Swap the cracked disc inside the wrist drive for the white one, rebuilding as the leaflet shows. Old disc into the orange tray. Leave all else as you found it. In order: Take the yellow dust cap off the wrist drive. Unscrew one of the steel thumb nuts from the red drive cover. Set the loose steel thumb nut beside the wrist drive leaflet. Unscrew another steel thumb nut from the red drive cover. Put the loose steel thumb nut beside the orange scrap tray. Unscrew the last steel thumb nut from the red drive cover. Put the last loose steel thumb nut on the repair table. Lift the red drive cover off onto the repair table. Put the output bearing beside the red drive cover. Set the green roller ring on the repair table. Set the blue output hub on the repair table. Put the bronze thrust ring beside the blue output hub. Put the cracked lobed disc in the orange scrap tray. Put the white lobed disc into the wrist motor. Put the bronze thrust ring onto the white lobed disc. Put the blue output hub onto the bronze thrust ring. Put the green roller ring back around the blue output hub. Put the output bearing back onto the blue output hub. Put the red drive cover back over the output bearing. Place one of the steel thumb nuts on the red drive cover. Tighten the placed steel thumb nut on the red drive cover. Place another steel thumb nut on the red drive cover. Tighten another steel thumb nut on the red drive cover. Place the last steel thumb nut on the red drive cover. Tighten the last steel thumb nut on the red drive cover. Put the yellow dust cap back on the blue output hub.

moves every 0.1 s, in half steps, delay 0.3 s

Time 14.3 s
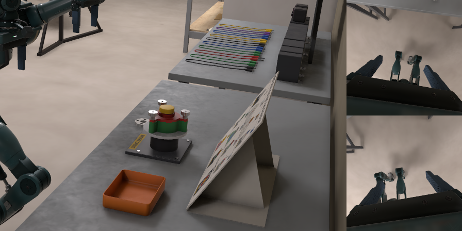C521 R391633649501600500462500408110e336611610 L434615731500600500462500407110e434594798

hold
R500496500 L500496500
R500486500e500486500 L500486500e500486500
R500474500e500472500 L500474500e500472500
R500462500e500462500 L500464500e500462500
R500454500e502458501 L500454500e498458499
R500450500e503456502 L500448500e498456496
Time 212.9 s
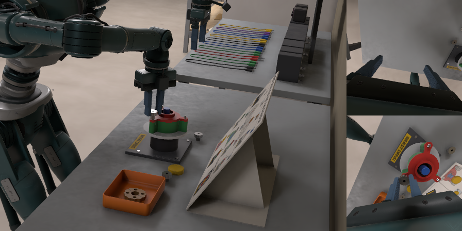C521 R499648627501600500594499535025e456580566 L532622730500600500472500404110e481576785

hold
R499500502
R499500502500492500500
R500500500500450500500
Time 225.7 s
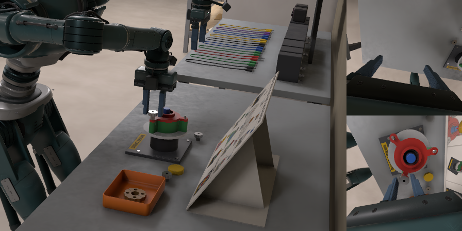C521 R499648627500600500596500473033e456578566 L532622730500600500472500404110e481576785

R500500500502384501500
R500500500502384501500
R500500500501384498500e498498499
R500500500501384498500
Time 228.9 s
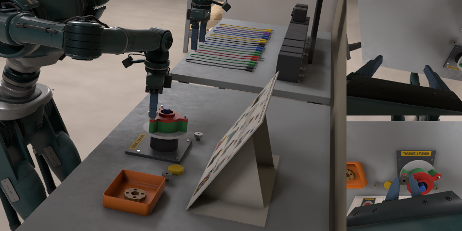C521 R499648627500600500521500598025e456581566 L532622730500600500472500404110e481576785

R500500500498592499500
R500500500499594502500e502492504
R500500500499594502500
R500500500500590500500
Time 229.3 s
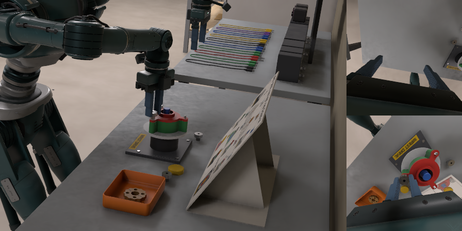C521 R499648627500600500584500555025e456581566 L532622730500600500472500404110e481576785

R500500500500496500500
hold
hold
hold
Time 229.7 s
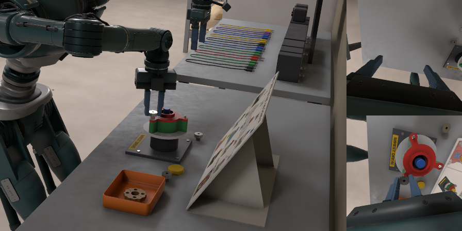C521 R499648627500600500597500525025e456580566 L532622730500600500472500404110e481576785

hold
R500500500500498500514
R500500500500498500510
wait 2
R500500500500498500500
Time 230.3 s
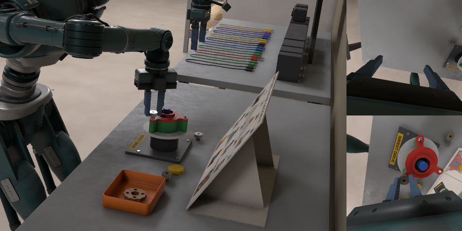C521 R499648627500600500595500532030e456580566 L532622730500600500472500404110e481576785

R500486500500486500500
R501466498500468500500
R504458483500448500500
R510464465502434501500
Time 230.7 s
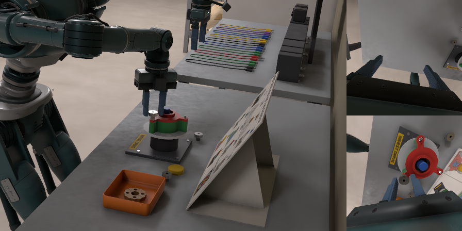C521 R499648627500600500594500535035e456580566 L532622730500600500472500404110e481576785

R518478439502420501500
R527492416500410500500e469500471
R530500406501406498500
R531500404501402498500
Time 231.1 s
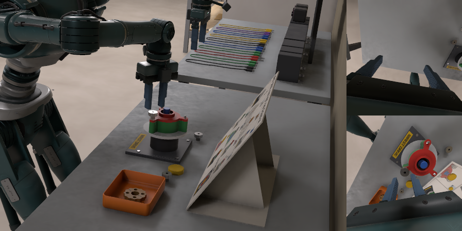C521 R500640622500600500571500570035e452578562 L532622730500600500472500404110e481576785

R528508409500400500500 L500500500
R525518420500398500500
R520540438501398498500
R515564454501396498500
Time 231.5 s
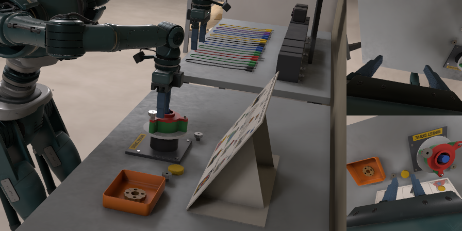C521 R507640601500600500507500600035e445580556 L532622730500600500472500404110e481576785

R510586473500398500500e504536501
R506596487500400500500e507536505
R501588498501414498500e508532506
R499568502501436498500e502528504
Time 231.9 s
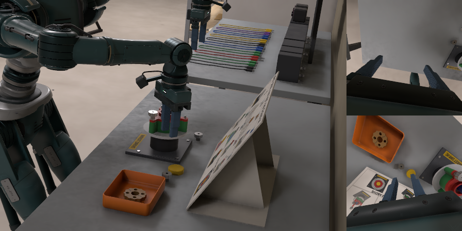C521 R511651588500600500435500576035e444587555 L532622730500600500472500404110e481576785

R500542500500460497500 Le500496500
R500518500500482497500
R500504500500496500500
hold
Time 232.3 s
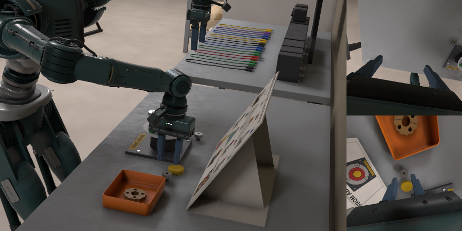C521 R511667588499600500404499529035e445594556 L532621730500600500472500404110e481576785

hold
R498516499
R497532498500502500500
R497534498
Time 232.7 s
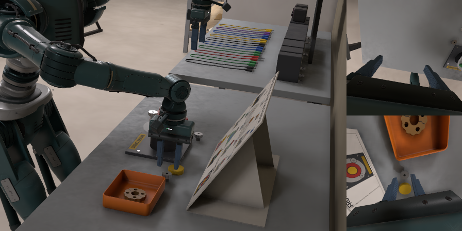C521 R511669588500600500403500525035e445594556 L532622730500600500472500404110e481576785

R500526500
R500516500
R500506500
hold
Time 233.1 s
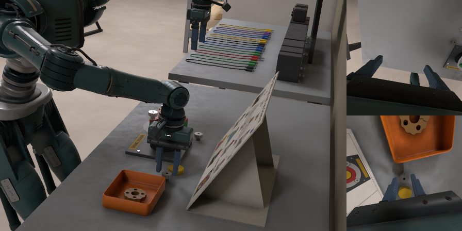C521 R511675587500600500403500526035e446597556 L532622730500600500472500404110e481576785

R500500500500500500479
hold
hold
hold
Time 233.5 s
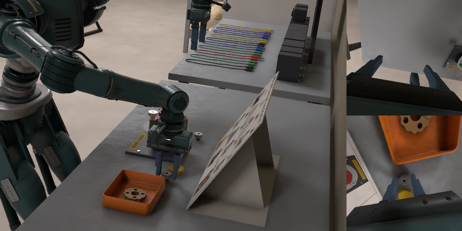C521 R511676587500600500403500526034e446598556 L532622730500600500472500404110e481576785

hold
hold
R500480500500488500500e501484498
R500458500500472500500
R500432500500454500500
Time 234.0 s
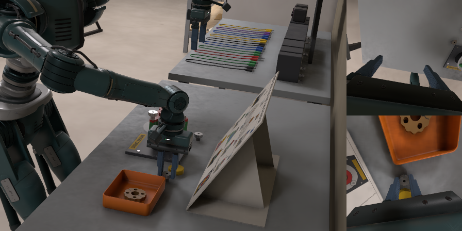C521 R511676587500600500403500526025e446598556 L532622730500600500472500404110e481576785

R500414500500440500500
R500404500500432500500
R499400504502428501500
R498402516502424501500
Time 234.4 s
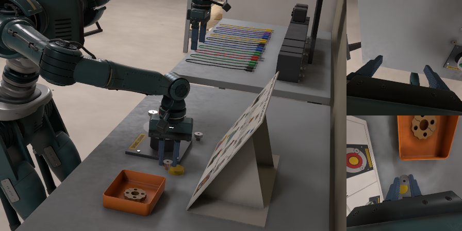C521 R511662587500600500400500493025e444591555 L532622730500600500472500404110e481576785

R497410532500418500500
R496440558500414500500e516466516
R494468581500410500500e530476526
R491490592499418502500
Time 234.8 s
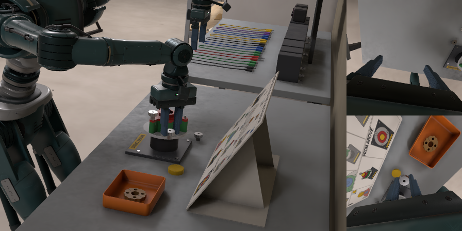C521 R510641591500600500420500440025e444583555 L532622730500600500472500404110e481576785

R491502599500424500500
R491506602502428501500
R491504602502428501500
R491504602500428500500
